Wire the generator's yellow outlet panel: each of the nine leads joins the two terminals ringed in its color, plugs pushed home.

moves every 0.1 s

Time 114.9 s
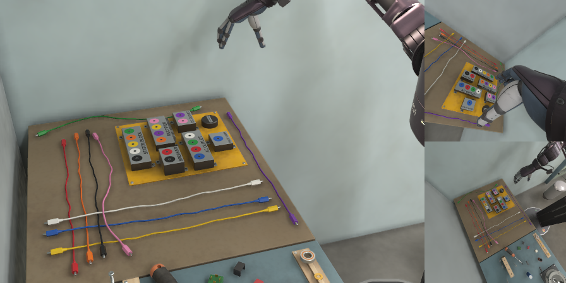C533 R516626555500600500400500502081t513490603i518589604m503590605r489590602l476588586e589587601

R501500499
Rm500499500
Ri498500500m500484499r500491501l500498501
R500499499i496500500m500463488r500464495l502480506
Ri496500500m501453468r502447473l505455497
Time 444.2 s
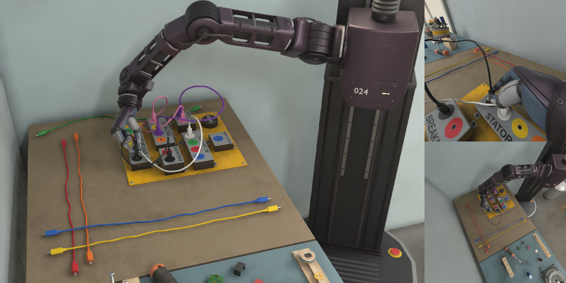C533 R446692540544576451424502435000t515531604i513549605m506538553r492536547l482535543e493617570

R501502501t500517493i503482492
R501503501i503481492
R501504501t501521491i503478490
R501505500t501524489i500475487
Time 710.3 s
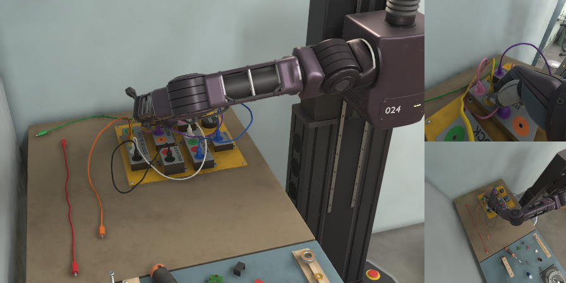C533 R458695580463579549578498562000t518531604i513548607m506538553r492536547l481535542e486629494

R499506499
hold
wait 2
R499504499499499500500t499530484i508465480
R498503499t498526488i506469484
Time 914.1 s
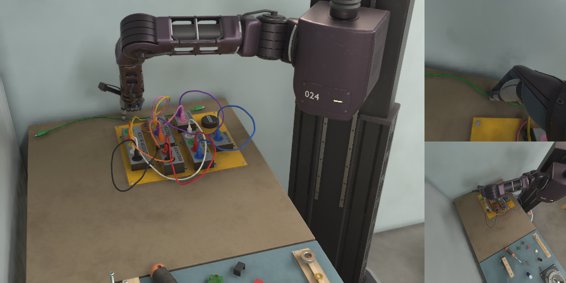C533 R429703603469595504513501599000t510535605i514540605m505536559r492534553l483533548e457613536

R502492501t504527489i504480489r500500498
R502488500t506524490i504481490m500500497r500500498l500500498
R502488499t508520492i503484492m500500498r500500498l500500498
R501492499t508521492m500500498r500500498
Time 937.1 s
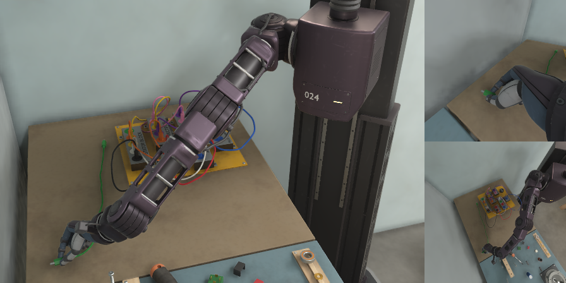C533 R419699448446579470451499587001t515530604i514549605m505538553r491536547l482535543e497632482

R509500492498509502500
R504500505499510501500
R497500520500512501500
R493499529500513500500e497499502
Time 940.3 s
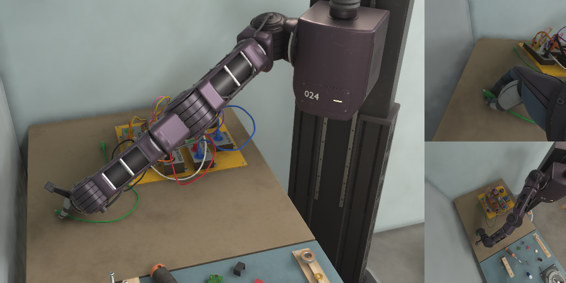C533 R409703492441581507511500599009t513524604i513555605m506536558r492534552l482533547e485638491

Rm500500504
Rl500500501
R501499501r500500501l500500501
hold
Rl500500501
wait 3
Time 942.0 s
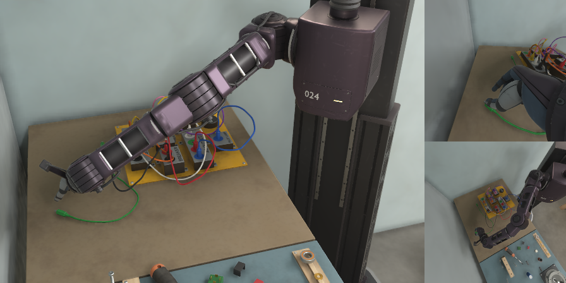C533 R409690492441581507511500599009t513524604i513555605m506536562r492534555l482532550e489625486

hold
hold
R501498502500499499500t500497500i500503500
R501496505500497497500
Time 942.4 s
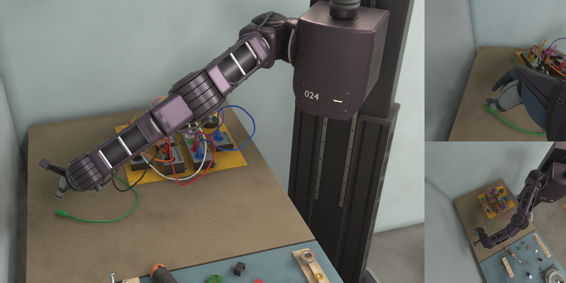C533 R409689492442581506511500599011t512522604i513556605m506536562r492534555l482532550e489625486

R500493510499494494500t500498500i500502500
R500491514499491491500
R500489519500489488500
R500487521501487486500
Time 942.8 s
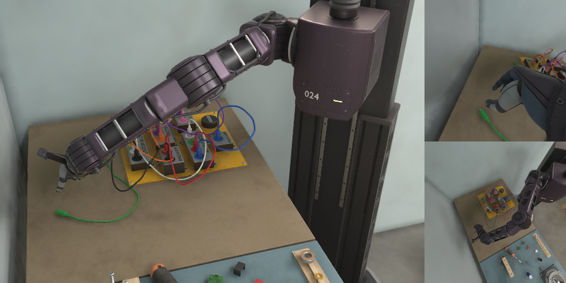C533 R408686497453588500498500600013t512521604i513557605m506536562r492534555l482532550e488617486

R499487521501486485500
R499487521501486485500
R499489522502485485500
R500490523503485485500
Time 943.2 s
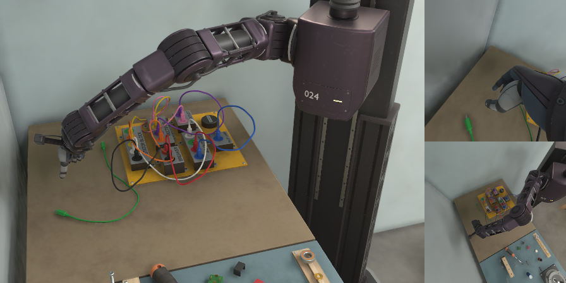C533 R408682504470595494481500598013t512521604i513557605m506536562r492534555l482532550e484605491

R500493524503486485500
R500495524503486486500
R499497524504486486500
R500497524505486486500e487495515
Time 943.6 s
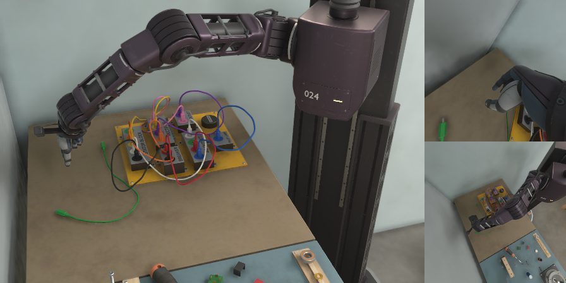C533 R408680513490599495463501593013t512521604i513557605m506536562r492534555l482532550e478598499

R500497524506486486500e491499511
R500497524507486487500e492500510
R500497524508486487500e491502510
R500498524508486488500e492503508
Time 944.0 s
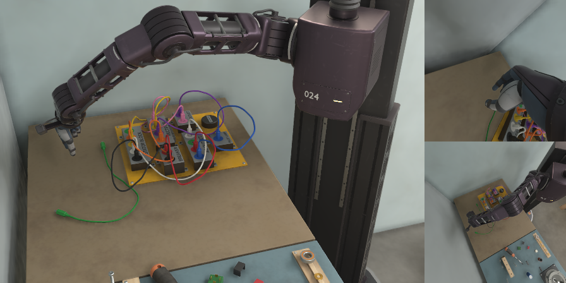C533 R409680524511599505444502583013t512521604i513557605m506536562r492534555l482532550e475598503

R500498524508486488500e493504507
R500498524509486488500e493504508
R501498523510486488500
R501498523510486489500
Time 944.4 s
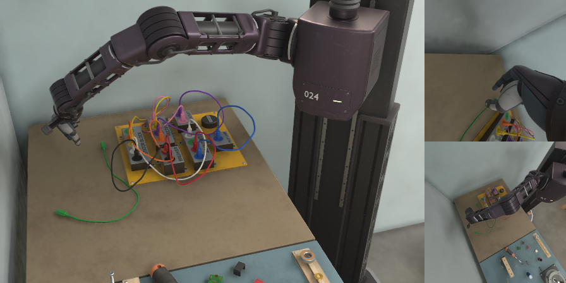C533 R409679532523596518432503573013t512521604i513557605m506536562r492534555l482532550e472599506

R501498523510485490500
R501499523511485490500
R502500523512485491500
R503501522512486491500
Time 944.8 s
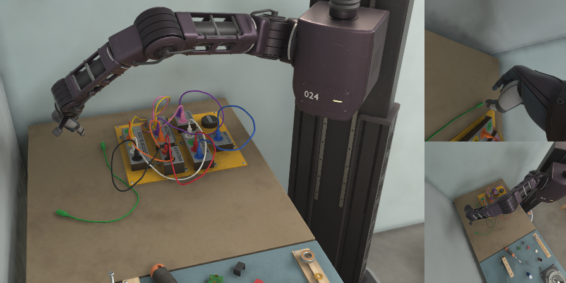C533 R409679543531587539418504557013t512521604i513557605m506536562r492534555l482532550e471600507

R504503522512485492500
R505506521512485493500
R506508520512485494500
R507509520513485494500
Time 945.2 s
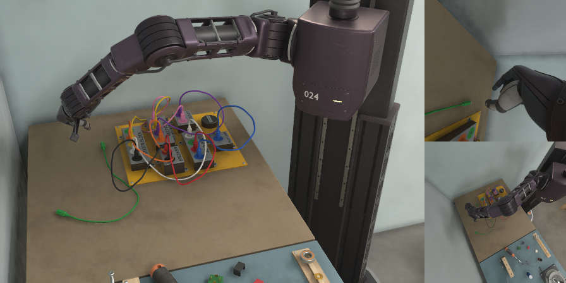C533 R410681552529576558408504540013t512521604i513557605m506536562r492534555l482532550e471603505

R509512519512485495500
R513516519512485496500
R518521518510485497500
R522524515508487498500
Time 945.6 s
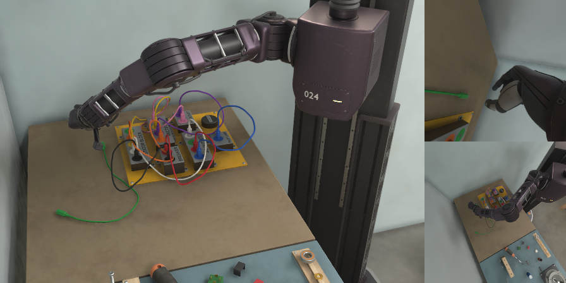C533 R414687558521566572403505524013t512521604i513557605m506536562r492534555l482532550e475613499

R519520511505491499500
R513514507503495500500
R507507503
hold
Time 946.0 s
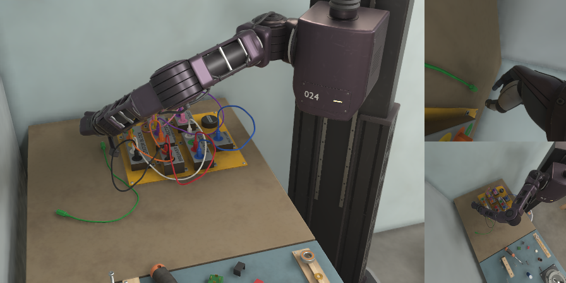C533 R419693562515562577401505515013t512521604i513557605m506536562r492534555l482532550e479622494

R502500500500500500500
R501499500
hold
R501502500
R501507500
R501514501500499500500
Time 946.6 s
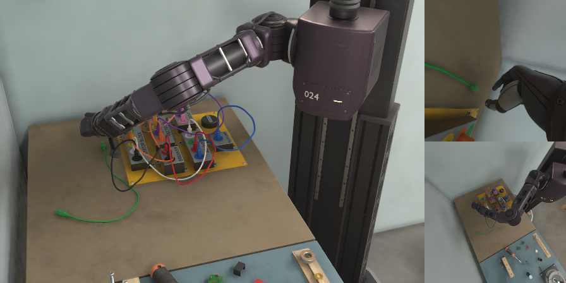C533 R419694562515562577401505515013t512521604i513557605m506536562r492534555l482532550e479623494

R502521501500498500500
R502523501
R502519500500498500500
R501513501
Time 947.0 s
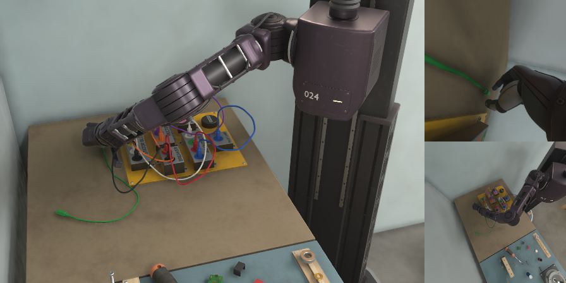C533 R420702562514562578401505513013t512521604i513557605m506536562r492534555l482532550e479631495

R501508500
R501504500
hold
hold
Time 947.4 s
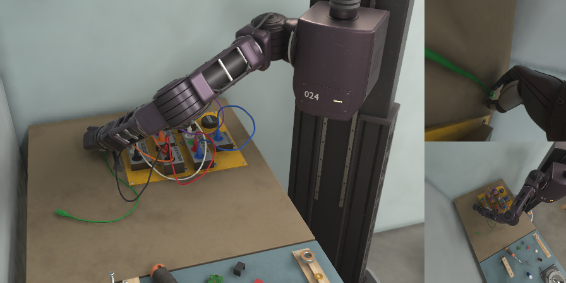C533 R420704562513562578401505513013t512521604i512557605m506536562r492534555l482532550e480633495

hold
Rt500505500i500495500
R501501501
Rt500505500i501495500
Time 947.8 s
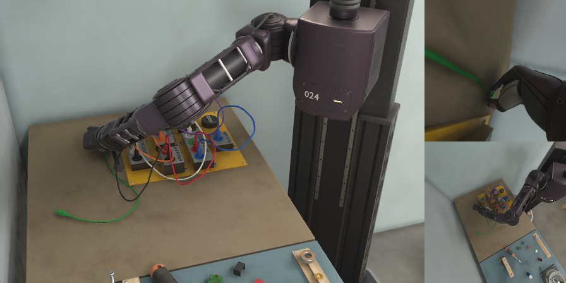C533 R420704562513562578401505513010t512523604i512557606m506536562r492534555l482532550e480633495

Rt500504500i501493500
Rt500504500
Rt500504500i501492499
Ri501490499
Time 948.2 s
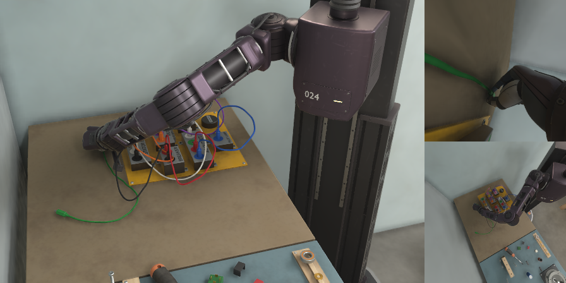C533 R419704562513562578401505512005t512528605i512554607m506536562r492534555l482532550e480633495

Rt501509497i503485495m500500499r500500499l500501499
Rt503520491i505475489m500500497r500500497l501500498
Rt504528486i507468483l501500498
Ri506471484m500500497l501500498
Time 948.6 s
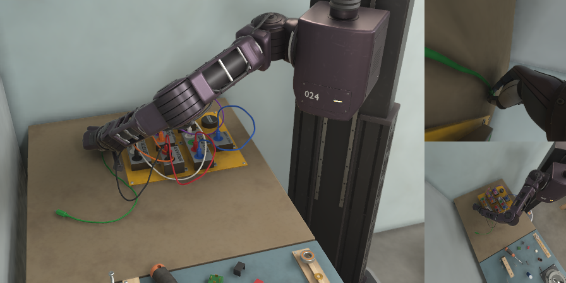C533 R419704562513561578401505512000t513531604i513550606m506537560r492534553l483533548e480634495

Ri506471485m500500497r500500498l500500498
Rr500500498l500500498
Rm500500497r500500498l500500498
hold
R501501500t503524488m500500497r500500498l500501498
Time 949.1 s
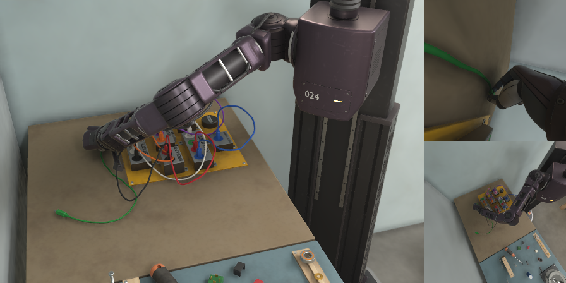C533 R420704562513561578401505513000t513531604i513550606m506537556r492534550l482533545e480633495

R501499500t502523489i505472486r500500498
R501495500
R501490500i505473486m500501499r500501499l500501499
R502488500t501519491i504476489m500501499r500501499
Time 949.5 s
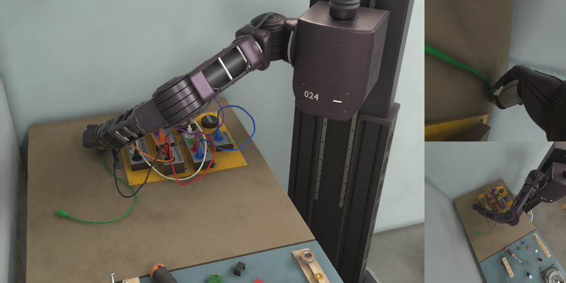C533 R419702562513562578401505513000t514531604i514550606m506537553r492534548l482534544e480632495

R502490500t500512496i502484494m500501499l500501499
R501493500t500509497i502487495r500501499
hold
Ri502487496
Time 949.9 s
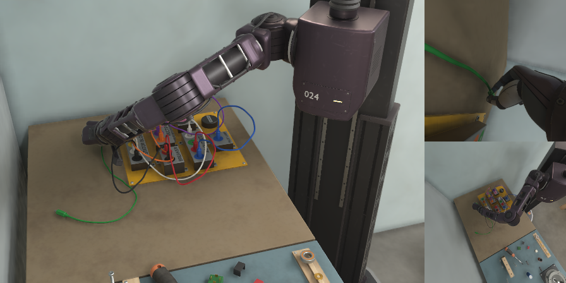C533 R420700562513562578401505513002t513529604i514550606m506538553r492535547l482535543e480630494

Rt500511496r499501499
hold
hold
hold
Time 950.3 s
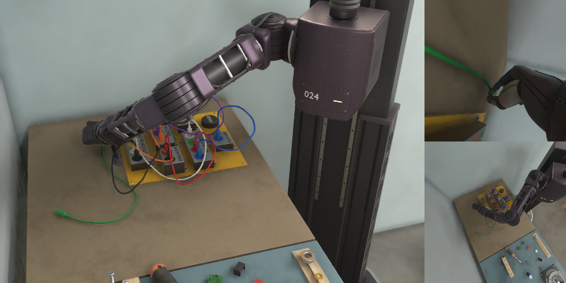C533 R420700562513562578401505513002t513530604i514550606m506538553r491536547l482535543e480630494

hold
hold
R499497500500501500500
R497493501499502500500
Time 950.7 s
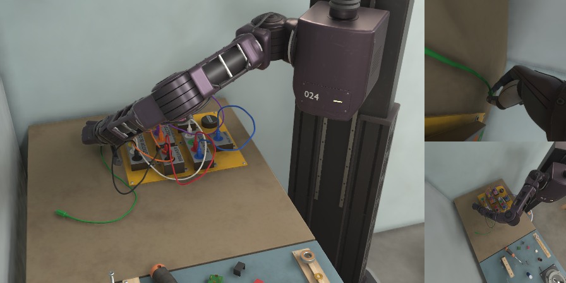C533 R419700562513562578401505513002t513530604i514550606m506538553r491536547l482535543e479629494

R493486502496504500500
R490480504494506501500t500510497i501489496
R489474506490507502500
R489471507487507503500
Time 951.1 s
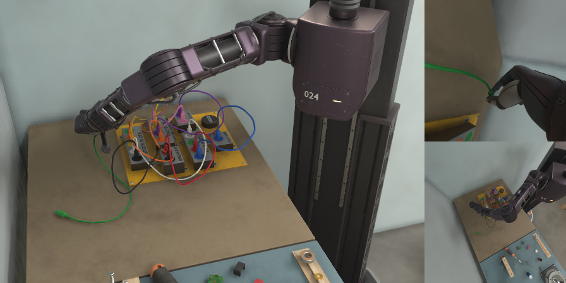C533 R415692563518569570402506520002t513529604i513550606m506538553r491536547l482535543e474618499

R492471509484506504500
R496475510482505505500
R501479510481504506500
R504484510481503506500
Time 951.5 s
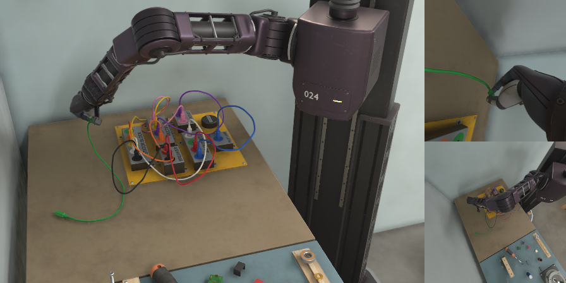C533 R413684566517585550403504525002t513529604i513550606m506538553r491536547l482535543e469600510

R505487509481502506500
R506489510481502506500
R506490510481501506500
R506490510481501507500
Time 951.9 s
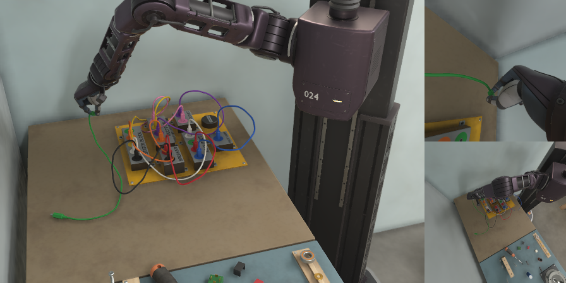C533 R415680569511596527404503526002t513529604i513550606m506538553r491536547l482535543e467588523

R506490509481502507500
R506490509481502506500
R506490509481501506500
R507491509481501506500
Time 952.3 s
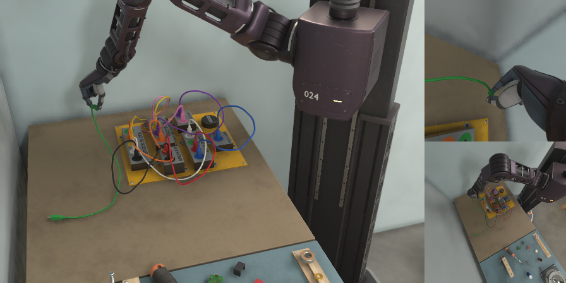C533 R417676572502600502404502527002t513529604i513550606m506538553r491536547l482535543e468578541

R509492508481501506500
R512494507481501507500
R517496506482501507500e508495541
R520497505482501507500e505500531
